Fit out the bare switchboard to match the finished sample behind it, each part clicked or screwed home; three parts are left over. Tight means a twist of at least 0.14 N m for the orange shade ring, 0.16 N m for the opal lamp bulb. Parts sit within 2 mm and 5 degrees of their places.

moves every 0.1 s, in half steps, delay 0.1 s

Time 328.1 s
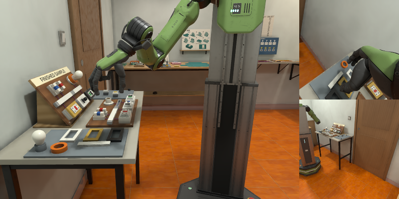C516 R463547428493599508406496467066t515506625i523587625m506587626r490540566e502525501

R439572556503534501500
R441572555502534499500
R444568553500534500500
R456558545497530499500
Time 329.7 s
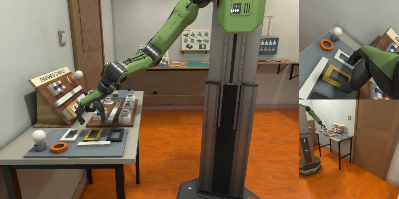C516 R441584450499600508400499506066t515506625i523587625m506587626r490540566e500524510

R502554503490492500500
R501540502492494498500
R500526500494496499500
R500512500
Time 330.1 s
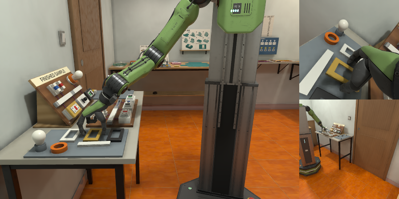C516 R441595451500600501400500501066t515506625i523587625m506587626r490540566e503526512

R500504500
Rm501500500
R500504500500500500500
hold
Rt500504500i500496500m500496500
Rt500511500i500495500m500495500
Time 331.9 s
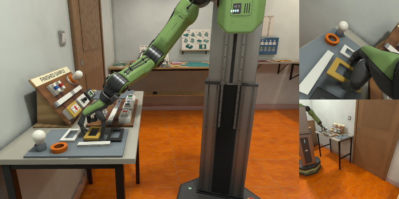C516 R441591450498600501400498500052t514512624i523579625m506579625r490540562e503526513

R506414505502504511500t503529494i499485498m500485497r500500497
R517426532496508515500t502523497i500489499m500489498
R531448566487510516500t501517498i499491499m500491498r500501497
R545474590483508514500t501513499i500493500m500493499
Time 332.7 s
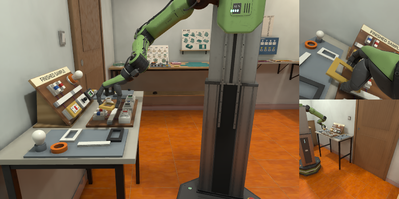C516 R455572477483598490402484508053t515510624i524579625m507579625r490542557e492502546

R568516589513488487500t502530495i499486498
R550534565514490485500t502529495
R527548540514494488500t502528495
R512538521509496492500t501527496i499487498m500487497
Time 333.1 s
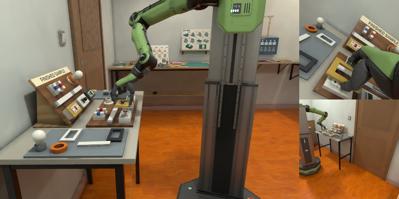C516 R467576493492600496400492500052t515511624i524578625m506578625r490543556e485483552

R507516507t501526496i499488498m500488497
Rt501525496
Rt502524496
R500500500t502523497i499489499m500489498
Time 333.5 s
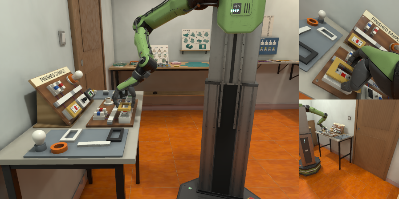C516 R468580495495600498400495498052t514511624i524578625m506578625r490543556e490489555

hold
R499500503
R498500504
Rt501522497i499489498
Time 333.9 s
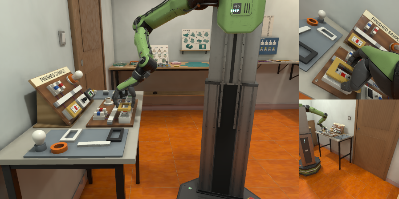C516 R468580495495600498400495498053t515511624i524579626m507579625r490543556e490488555

Rt501521497i499490498
Rm499489497
hold
R502504499t502522497
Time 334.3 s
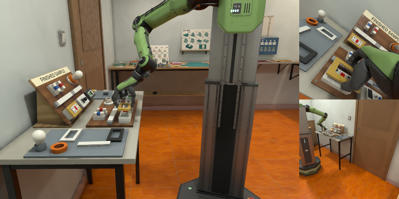C516 R468580495495600498400495498053t515511624i524578625m506579625r490543556e489488555

R501514497498498497500
R498522497t502524497i499489499
R499524498501498497500m500489497
R500520500501500497500
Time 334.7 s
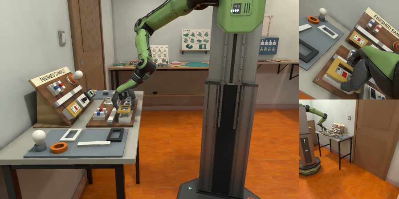C516 R468583495497600498400497497053t515511624i524579625m506578625r490543556e492491556

R500514500
R500508500
R500506500502500499500t501525496i499488498m500488497
R499508498
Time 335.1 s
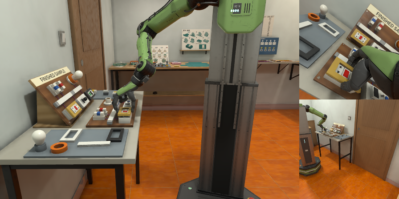C516 R468586495498600498400498497052t515511624i524579625m506579625r490543556e495495557

R499510498i499487498m499487497
R497510499t502526496m499486497
R497510499t502527495i499486498
hold
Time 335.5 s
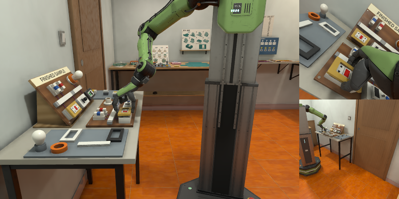C516 R468587495499600498400498497052t514512624i524579625m506579625r490543556e496497557

hold
hold
R497504499t502526496
R498502501
hold
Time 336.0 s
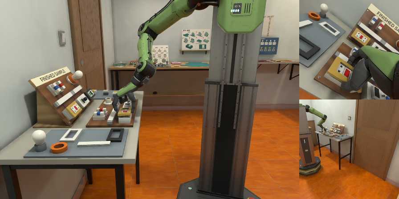C516 R468587495499600498400499497052t514512624i524579625m506579625r490543556e496497557

R498504504t502525496i499487498m500487497
R497504502500498500500t502524496
R496504501
R494504499
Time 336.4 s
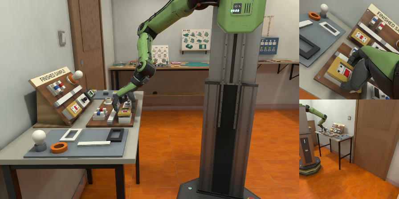C516 R468587495499600498400499496052t515511624i524579625m506579625r490543556e495496557

R496504498
R499504496500502500500
R499504496500504500500
R501504497
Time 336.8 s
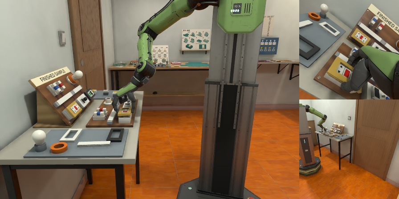C516 R468587495498600499400498497052t514511624i524578625m506578625r490543556e496496557

R502504499499498498500
R503504501499496498500
R499504503t502526496
R498500504
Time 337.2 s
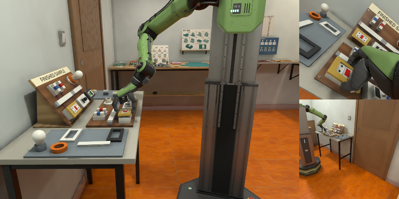C516 R468587495499600498400499497052t515511624i524579625m506579625r490543556e496497557

R498500504
R497500502501502502500
R496500501501504502500
R497502499500502500500t500525496
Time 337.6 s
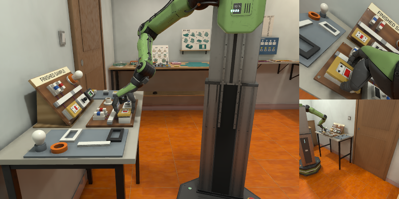C516 R468587495499600498400499497052t516511624i524578625m506578625r490543556e496496557

R500502500500498500500
hold
Rt499524497i499489499m500489498
hold
hold
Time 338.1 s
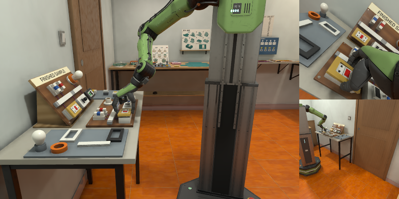C516 R468587495499600498400499497053t516510624i524578625m507578625r490543556e496497557

R500504500t500536492i498483497m499484495
R500508500t502547486i498477495m499478493
R500518500501500497500t502547485
R500528500t503548485i498476495m499477493
R498526501
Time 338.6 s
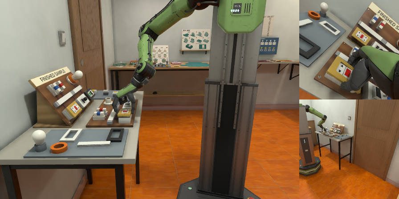C516 R468588495499600498400499497051t515511624i524578625m507578625r490543556e497498557

hold
hold
R497506502
R498496504
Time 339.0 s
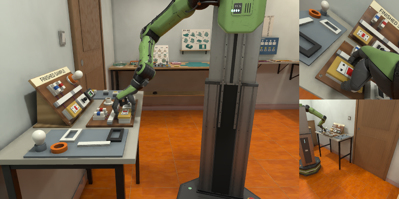C516 R468590494500600498400500497051t515512624i523578625m506578625r490543556e499500557

R498492504500500500500
R498488501501500502500
hold
R501492502
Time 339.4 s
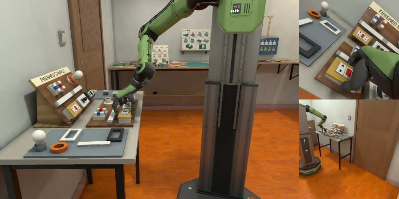C516 R468589494500600499400500497051t515511625i524577626m506577625r490543556e497498557

hold
R501492502
Rt502538491i499483496m500484494
R501494502t501513499i500494499m500494499
R501496502500498500500t500499500i500501500m500501500
Rt500499500i499503500m499502500
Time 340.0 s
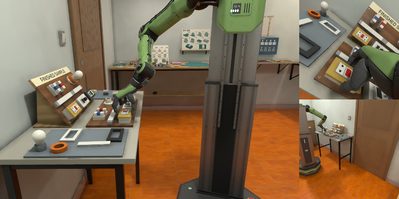C516 R468589494499600499400499497053t516509625i524577626m507577626r490543556e497499557

R503490501498500501500t499498500i499504500m500503500
R504466499495506503500t499497499i500504500m500504500
R501442494491510508500t499495499i500507500m500509500r500498504
R488436486489514512500t500498500i500505500m500506500r500497506
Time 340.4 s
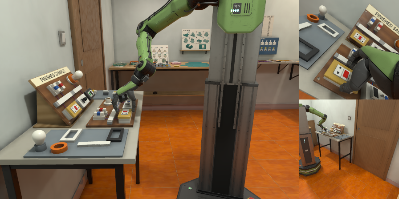C516 R468583494497600496400497500061t515505624i523582626m506581626r490543556e494494557

R471444476486520515500t500502500r500498507
R454462468480530516500r500499505
R442480465477540516500t500503500r500500504
R432492461476546514500
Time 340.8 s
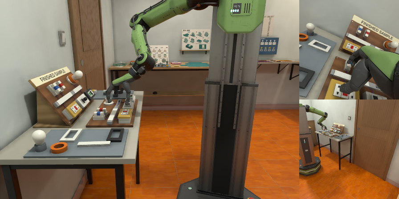C516 R460573488484598485403487519065t515506624i523586626m506586626r490540564e486486552

R429496459479550512500
R427498458482552510500t500501500
R428498455485552506500
R437498454487554502500
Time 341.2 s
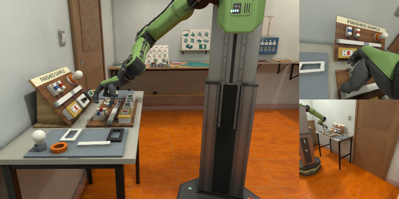C516 R444573479470593480418486556064t515507624i523586626m506586626r490540566e493505545

R447496454489554498500
R456496450492554491500
R469496448494552485500
R484498445497550478500
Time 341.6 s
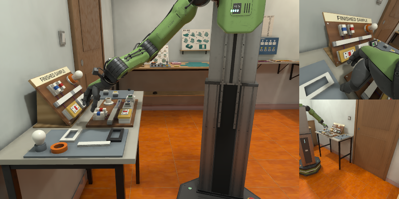C516 R433573468467593486447494585064t515507624i523586626m506586626r490540566e496519522

R499498445499548474500
R515496448503544469500
R529496454505540465500
R541498465508534463500
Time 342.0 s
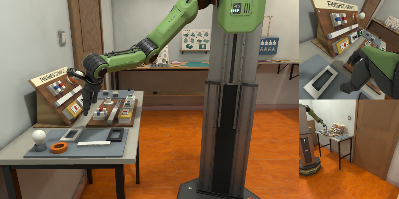C516 R435572457485599496480501598064t515507624i523586626m506586626r490540566e495518493

R548500474511530463500
R548500484511524466500
R543498492508518473500
R526498499506510484500
